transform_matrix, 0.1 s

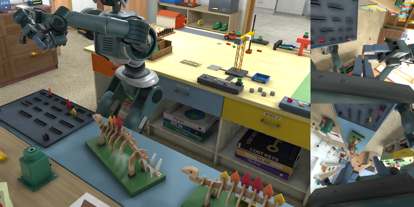R 407 -4 307, -16 82 -55, -76 -46 -46, 61. L 408 38 336, 0 -71 -71, 0 -71 71, 5. Base. Camera 906 1267 745, -59 -64 -49, -75 67 3
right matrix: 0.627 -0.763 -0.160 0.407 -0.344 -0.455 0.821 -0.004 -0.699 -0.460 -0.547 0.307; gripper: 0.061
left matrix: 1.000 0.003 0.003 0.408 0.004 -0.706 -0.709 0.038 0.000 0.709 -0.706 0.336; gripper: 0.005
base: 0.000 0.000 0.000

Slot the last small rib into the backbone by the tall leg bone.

right matrix: 0.627 -0.763 -0.160 0.410 -0.344 -0.455 0.821 -0.015 -0.699 -0.460 -0.547 0.314
left matrix: 1.000 0.003 0.003 0.408 0.004 -0.705 -0.709 0.038 0.000 0.709 -0.705 0.336; gripper: 0.000
